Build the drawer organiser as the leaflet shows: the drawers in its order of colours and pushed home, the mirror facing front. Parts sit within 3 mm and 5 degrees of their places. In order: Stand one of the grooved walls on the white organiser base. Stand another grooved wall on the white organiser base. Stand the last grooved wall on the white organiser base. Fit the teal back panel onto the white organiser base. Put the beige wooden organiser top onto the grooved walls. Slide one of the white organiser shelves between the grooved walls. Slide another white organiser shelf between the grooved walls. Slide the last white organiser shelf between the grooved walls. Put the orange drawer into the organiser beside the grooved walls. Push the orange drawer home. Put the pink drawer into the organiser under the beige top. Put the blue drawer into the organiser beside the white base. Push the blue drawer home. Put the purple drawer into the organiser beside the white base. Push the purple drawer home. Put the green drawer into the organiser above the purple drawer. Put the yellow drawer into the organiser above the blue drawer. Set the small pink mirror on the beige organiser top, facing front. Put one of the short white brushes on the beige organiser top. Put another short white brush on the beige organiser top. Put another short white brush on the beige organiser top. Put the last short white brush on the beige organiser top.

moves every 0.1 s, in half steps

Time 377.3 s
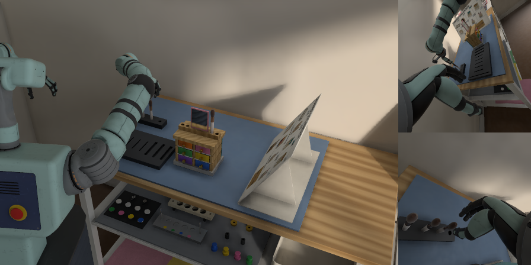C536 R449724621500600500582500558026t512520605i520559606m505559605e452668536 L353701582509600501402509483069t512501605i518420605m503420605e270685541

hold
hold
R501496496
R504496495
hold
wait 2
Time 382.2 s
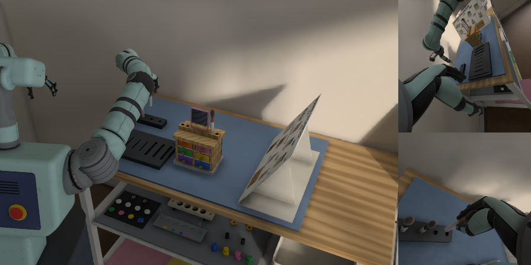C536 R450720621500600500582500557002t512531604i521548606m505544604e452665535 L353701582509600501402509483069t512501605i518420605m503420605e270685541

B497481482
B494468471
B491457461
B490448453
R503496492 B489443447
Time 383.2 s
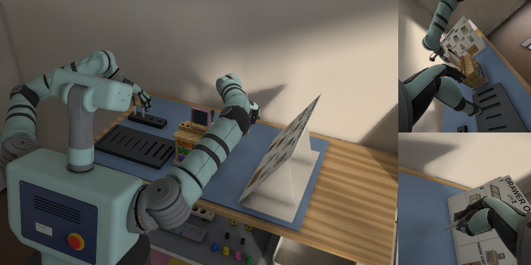C536 R547720567499600500596500530002t512531604i520548606m505544604e521665485 L443701560508600499401508514069t512501605i518420605m503420605e350685547

B496479480
hold
hold
hold
hold
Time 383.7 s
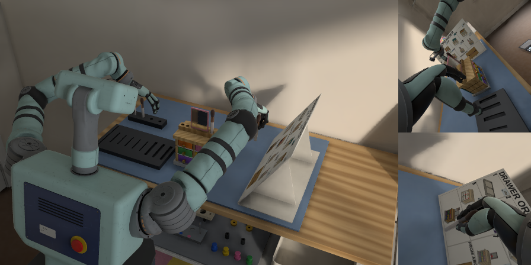C536 R554720561500600499596500526002t512531604i520548606m505544604e527665479 L450702557509600498402509517069t512501605i518420605m503420605e359685546

Rm500501500
hold
hold
hold
hold
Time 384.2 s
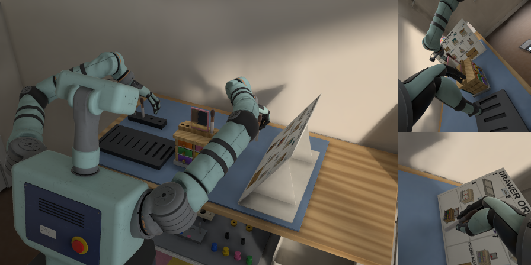C536 R555720560500600500596500526003t512531604i520548606m505544604e528665479 L451701556509600498402509517069t512501605i518420605m503420605e359685546

hold
R489488490502492501500
R476476485506482502500
R461462478509472505500i498488495m500499500
R446452473513462507500t503512496i497487495
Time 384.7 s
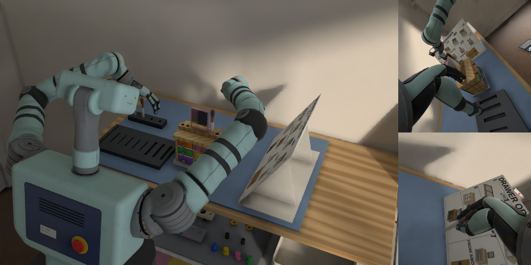C536 R548714557498600505591500542002t512531604i521548606m505544604e532660472 L451701556509600498402509517069t512501605i518420605m503420605e359685546

R437448469514456507500t503513495i497487494m500498499
R433446466514452509500t504514494i496487494
R431448467514452509500
R431454467514452509500t504514495
R433468468514454509500
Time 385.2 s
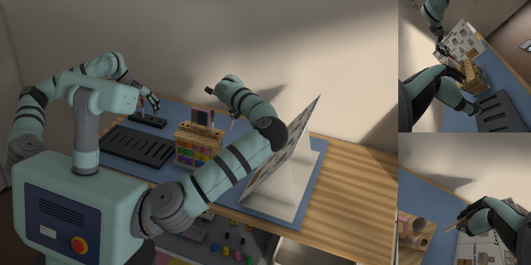C536 R531702550488598515567497575002t512532604i520548606m505544604e542654454 L451701556509600498402509517069t512501605i518420605m503420605e359685546

R437482469512456508500
R455496478509466505500
R473504486507478505500
R486504493
R494500498499496502500t503509497i498489496m500501501
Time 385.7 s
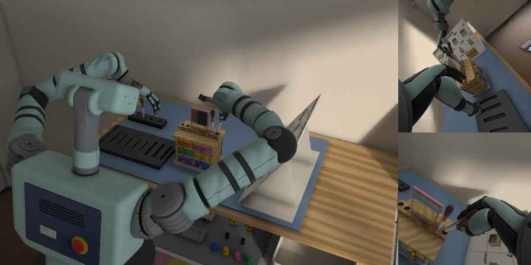C536 R520701546480596519545492589002t512532604i520548606m505544604e546657447 L451701556509600498402509517069t512501605i518420605m503420605e359685546

hold
Ri498488495
R499498496
R499504496503500503500
R499508496
